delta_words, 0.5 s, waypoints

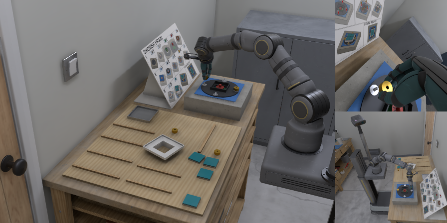R 190 822 1745, 0 100 0, 38 0 93, 17, tips 13 23 104, 17 53 105, 3 52 105. Base. Camera 947, 1 50 86, 100 -2 0

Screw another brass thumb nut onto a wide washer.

R left 3 down 13 away 6 tipaway 0 close 15t501512497i500492498m500495498 B500500500
